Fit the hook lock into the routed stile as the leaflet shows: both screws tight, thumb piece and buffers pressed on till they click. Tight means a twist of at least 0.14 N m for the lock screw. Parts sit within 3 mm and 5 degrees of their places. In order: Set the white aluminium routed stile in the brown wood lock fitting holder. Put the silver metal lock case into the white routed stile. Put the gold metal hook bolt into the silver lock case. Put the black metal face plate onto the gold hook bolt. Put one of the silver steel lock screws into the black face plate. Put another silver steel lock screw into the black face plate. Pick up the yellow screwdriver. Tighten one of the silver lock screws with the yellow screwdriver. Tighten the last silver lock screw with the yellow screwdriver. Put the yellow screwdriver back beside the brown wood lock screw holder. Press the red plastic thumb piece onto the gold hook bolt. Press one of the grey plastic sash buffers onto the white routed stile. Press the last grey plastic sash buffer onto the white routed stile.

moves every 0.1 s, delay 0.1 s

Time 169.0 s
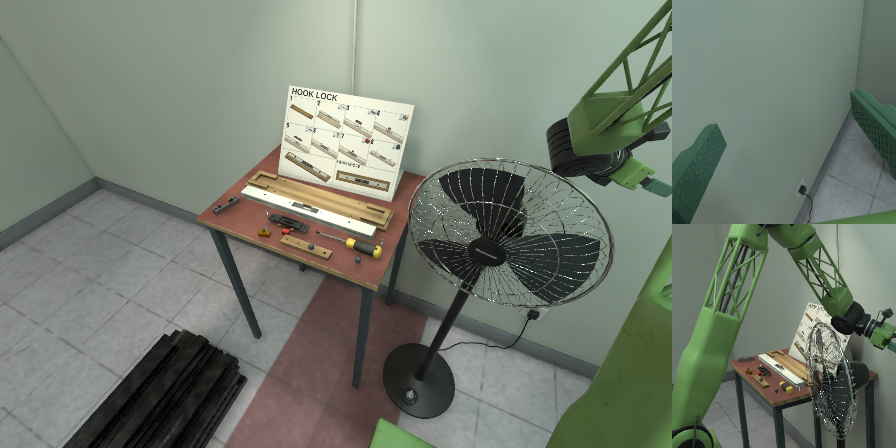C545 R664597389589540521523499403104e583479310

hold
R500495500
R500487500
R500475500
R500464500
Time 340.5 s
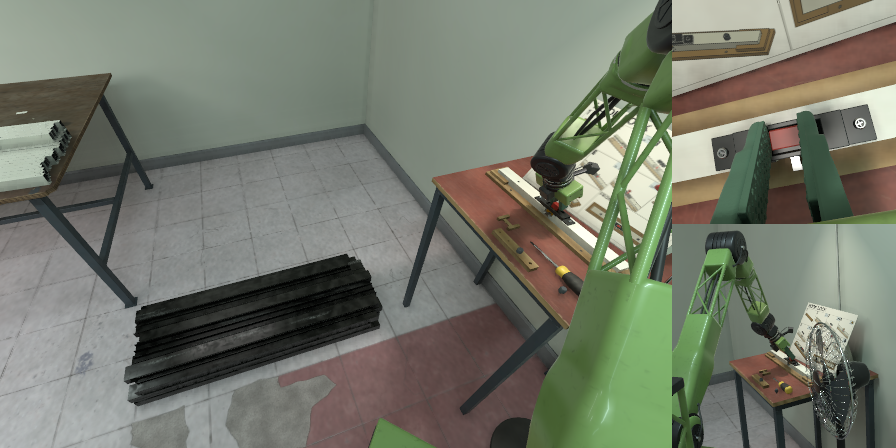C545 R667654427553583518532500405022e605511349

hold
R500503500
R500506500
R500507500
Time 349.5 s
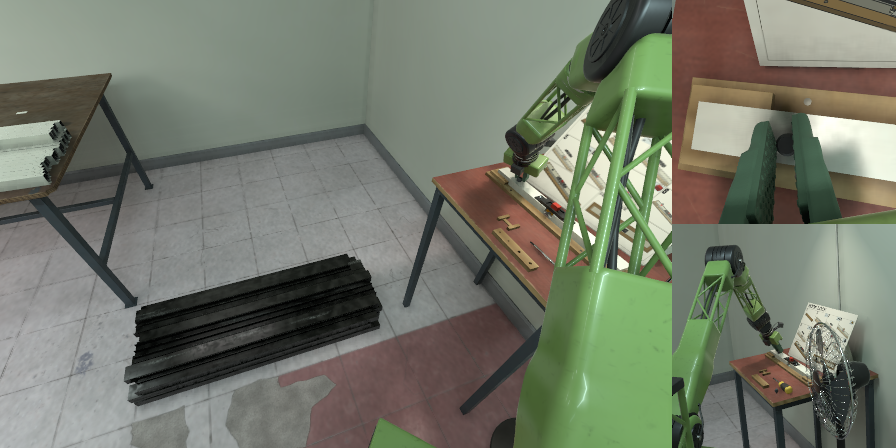C545 R654657465541585533563500422015e601524364

R500507500
R500508500
hold
hold
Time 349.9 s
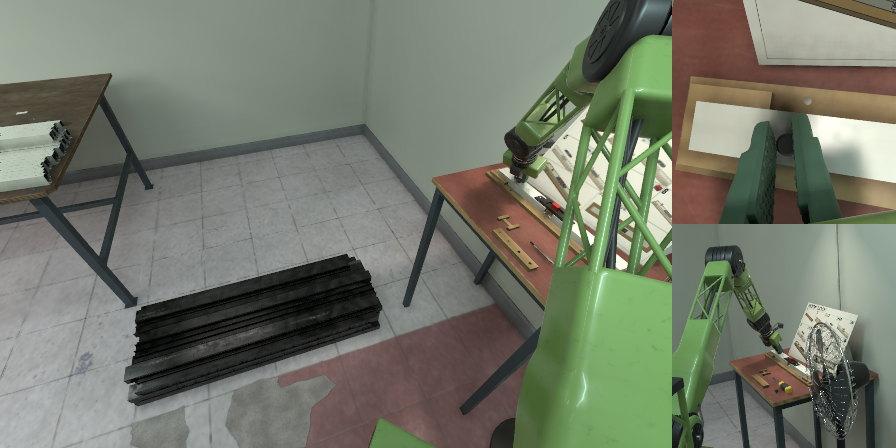C545 R655658465541585533563500422015e601525364

R500505500
R500501500
R500499500
R500497500
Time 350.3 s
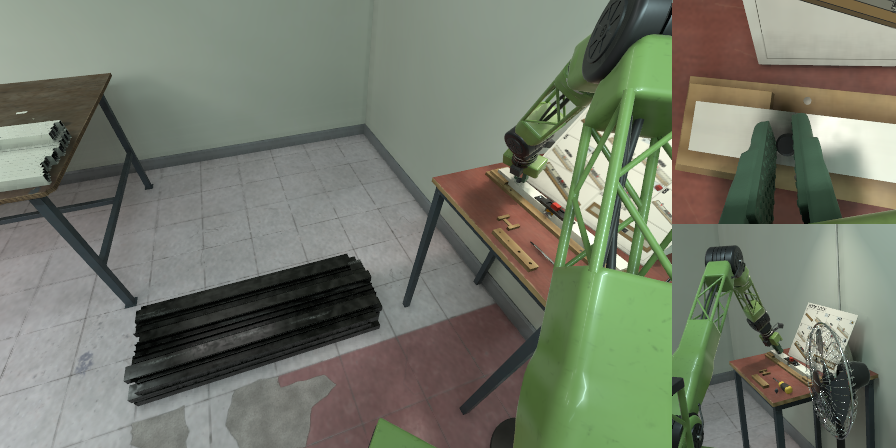C545 R654657464541585533563500422015e601524364

hold
hold
R500499500
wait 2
R500500500
R500501500500500500510
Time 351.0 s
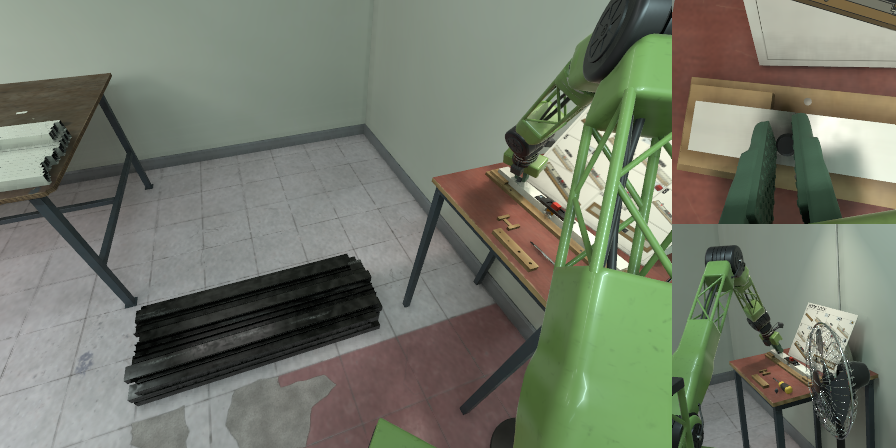C545 R654657464541585533563500422015e601524364

hold
hold
hold
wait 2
R500498500
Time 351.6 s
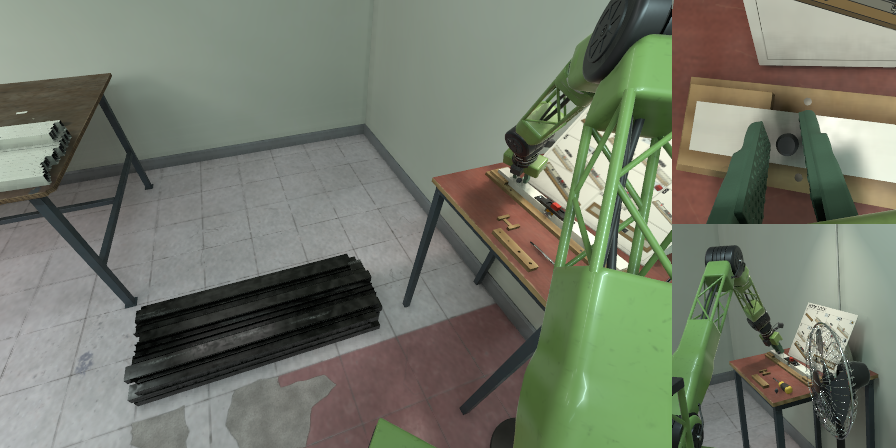C545 R655657465541585533563500422025e601524364

R500495499
R499491495500501500500
R498489488499502500504
R496491476499504500500
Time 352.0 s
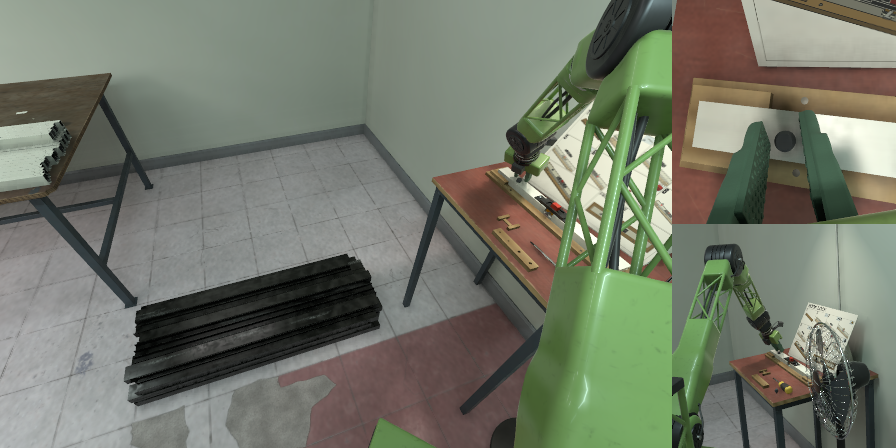C545 R654654462541585532562500421027e600521361

R494495464499506500500
R491497453498507500500
R490498445497509500500
R490500442498509500500
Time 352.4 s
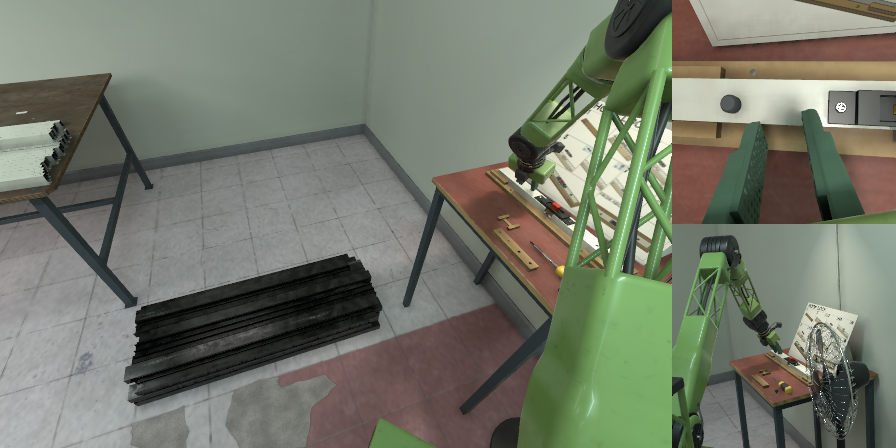C545 R651652446544586527555498416029e598515356

R489501441498509500500
R489500440498509500500
R489499441499509500500
R490500440499509500500
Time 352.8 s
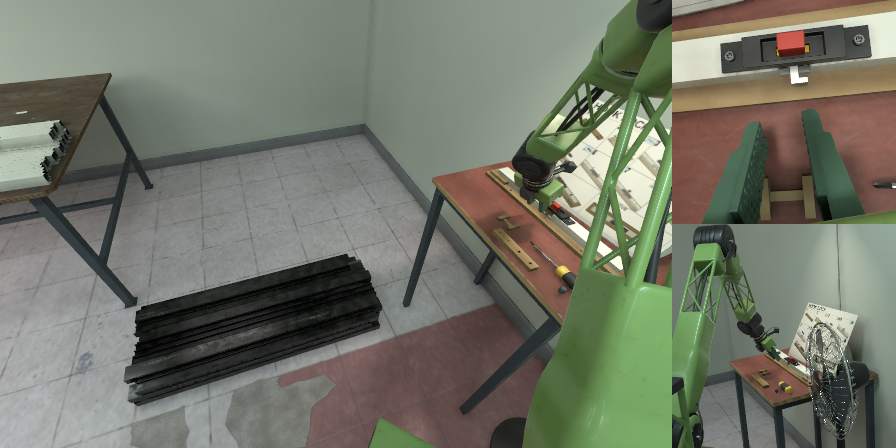C545 R646652418548586519542497409029e594502344

R490500440499509500500
R489500441500509500500
R489500441500509500500
R489500441500509500500
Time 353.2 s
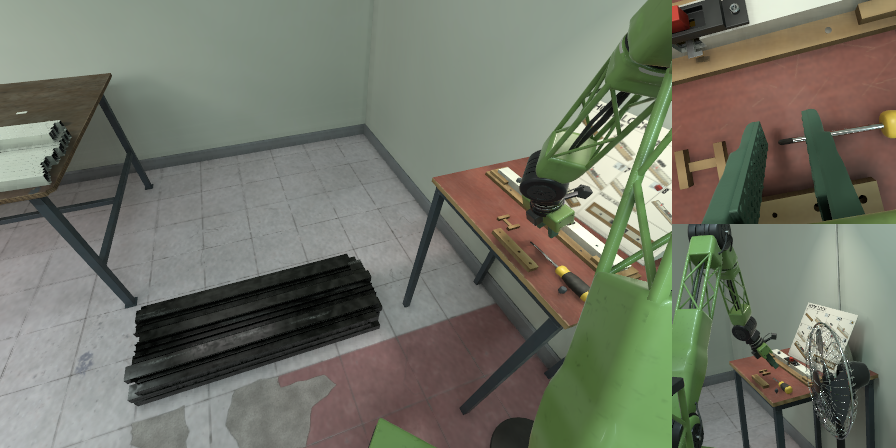C545 R642652392550586513530498405029e592495334

R489501441500508500500
R489500442501508500500
R489500444501508501500
R491500454500507501500
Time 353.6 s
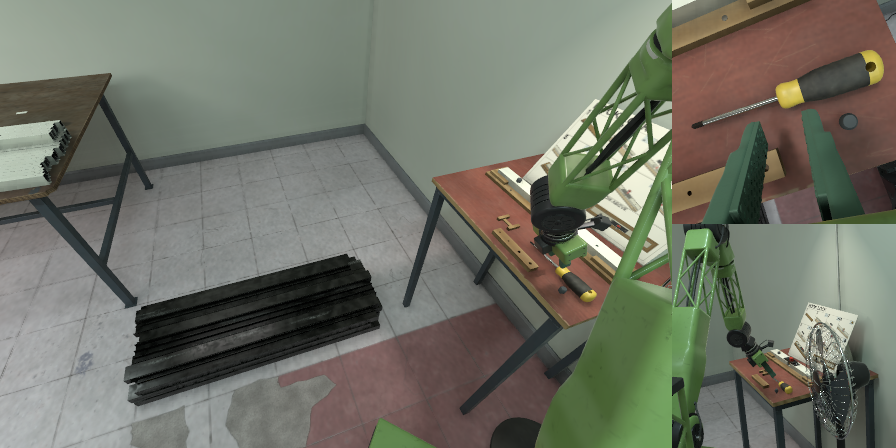C545 R638652370551585510520500402029e591490327

R494501468500505500500
R497501484500503500500
hold
hold
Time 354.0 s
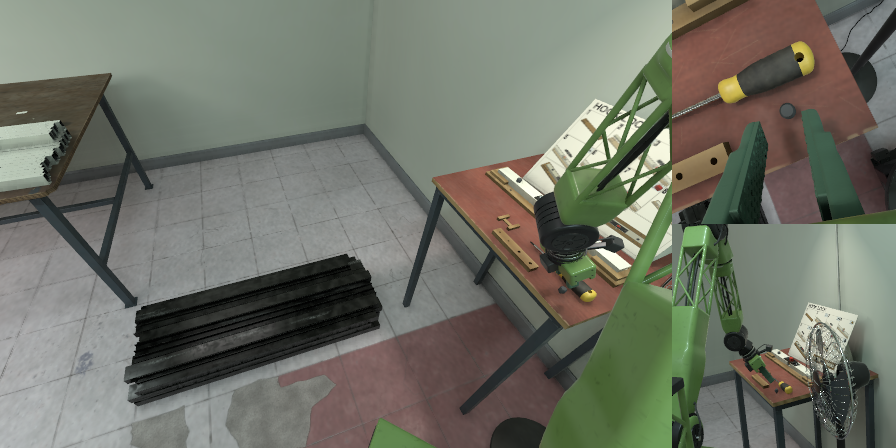C545 R636651358551586507514500401029e591487322

R500501500
R501501500
R506507501
R511514501
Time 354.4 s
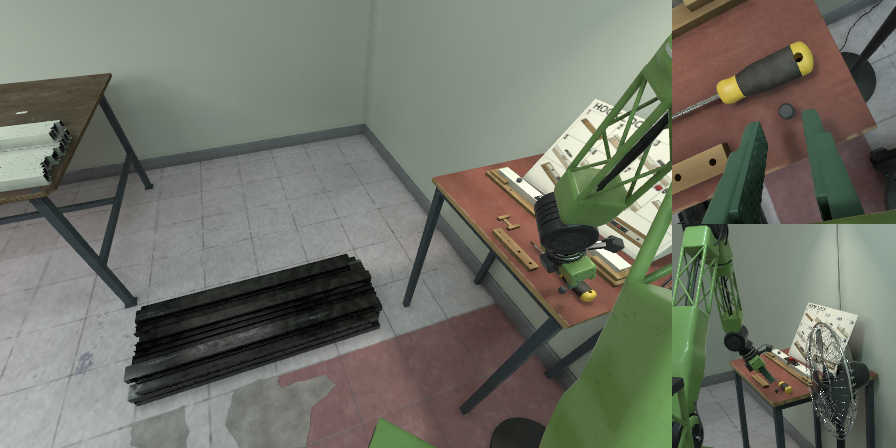C545 R637653359551586507513500401029e592488324

R516521502
R516524502
R511522502
R504515501
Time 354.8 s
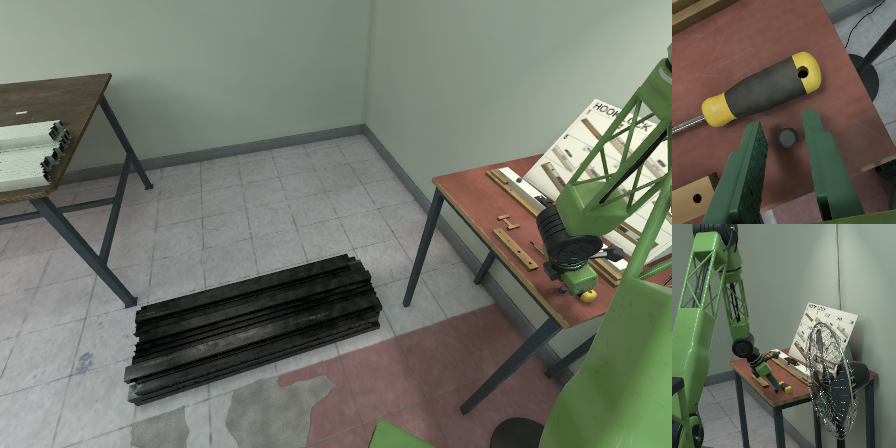C545 R643662359551586507513500401029e600495331

R500507500
R500503500
hold
hold
R500500500500500500471
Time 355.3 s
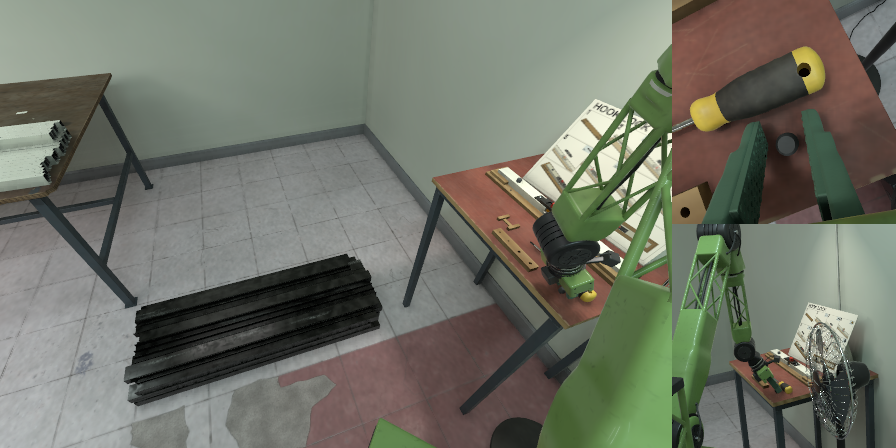C545 R643664359551586507514500401029e601497333

hold
hold
hold
hold
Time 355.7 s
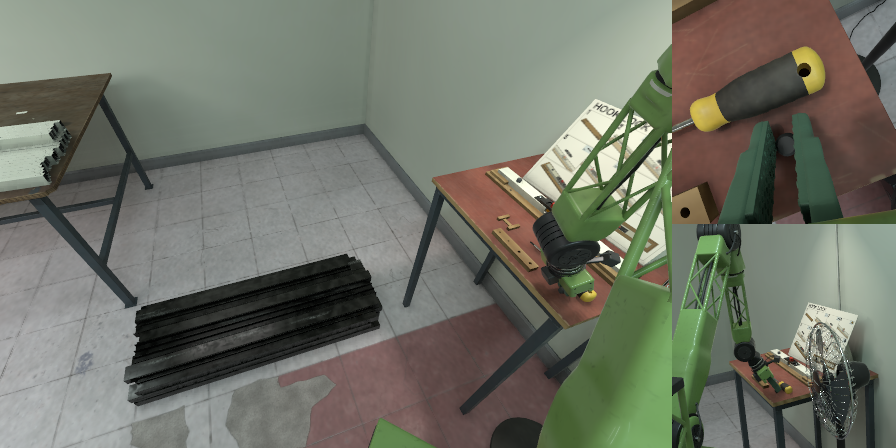C545 R643664359551586507514500401015e601497333

hold
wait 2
R500494500
R501488500
R504482503500499500500
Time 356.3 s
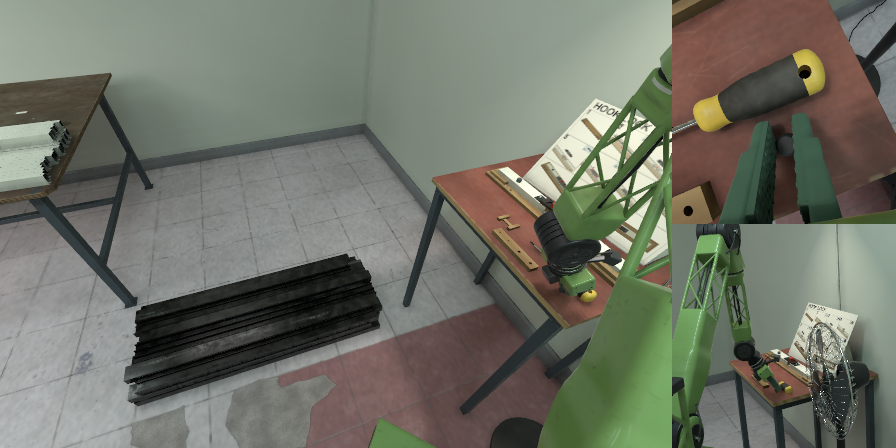C545 R643662359551586507514500401015e600495331

R509480509500497501500
R518483518500495501500
R528489526500492501500
R536495535500489501500
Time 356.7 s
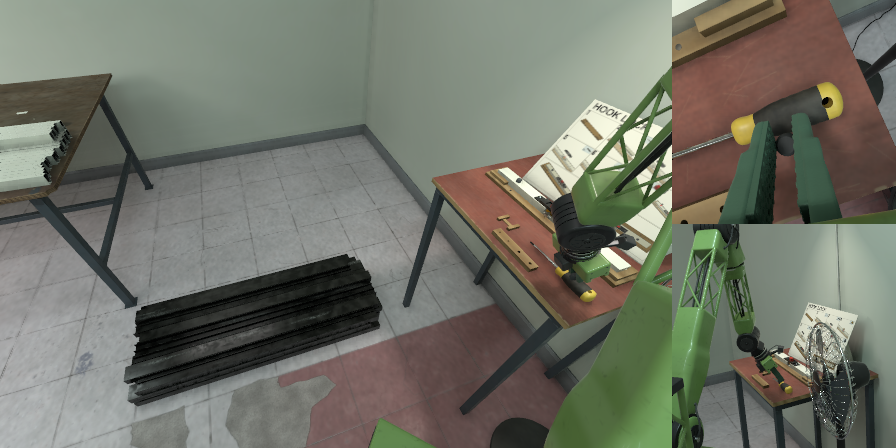C545 R651655367549586510521500402015e601492325

R541497539501487500500
R543499542501485499500
R543499541501485499500
R535498533501488499500
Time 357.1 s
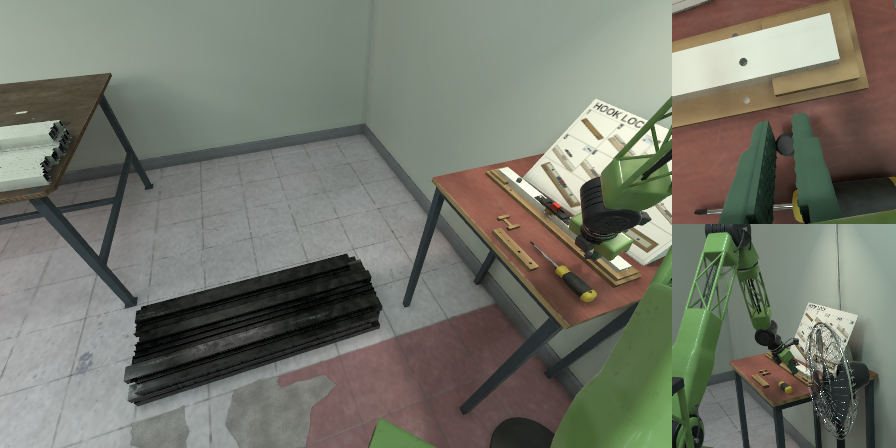C545 R666654382547586519538500408015e609495326

R525499524501491499500
R513499513501495499500
R504499504500498499500
hold
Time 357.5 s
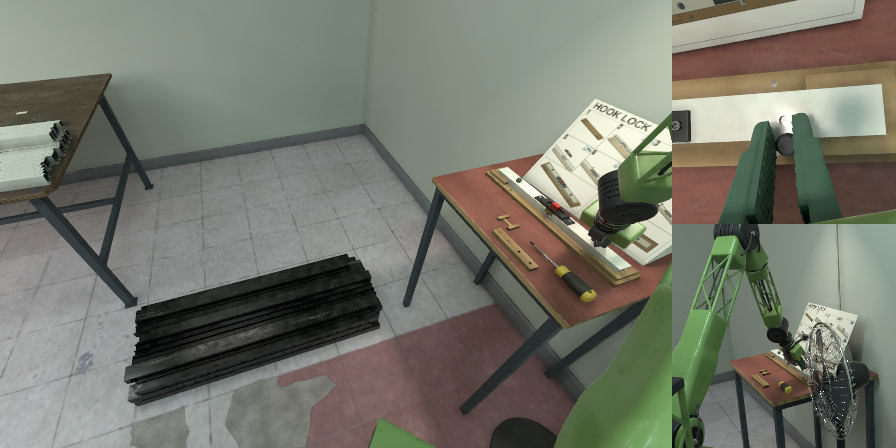C545 R675654390545586525548500412015e616499328

R499500500500500500500
R501501501
R508502505
R514503508
